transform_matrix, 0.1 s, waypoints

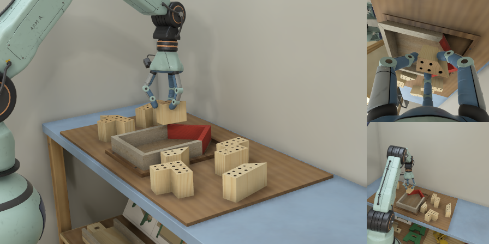R 481 161 133, -15 -15 -98, 96 -24 -11, 42, tips 0 -29 145, 26 14 146, -24 14 145. Base. Camera -122 -1272 576, 40 87 -31, 90 -43 -4
matrix: 0.217 0.964 -0.152 0.481 0.959 -0.240 -0.152 0.161 -0.183 -0.113 -0.977 0.133; gripper: 0.042; thumb: 0.000 -0.029 0.145; index: 0.026 0.014 0.146; middle: -0.024 0.014 0.145
base: 0.000 0.000 0.000

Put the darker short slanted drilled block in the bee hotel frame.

matrix: 0.209 0.966 -0.153 0.480 0.961 -0.232 -0.150 0.163 -0.180 -0.116 -0.977 0.126; gripper: 0.027; thumb: 0.000 -0.014 0.140; index: 0.006 0.002 0.136; middle: -0.005 0.005 0.137
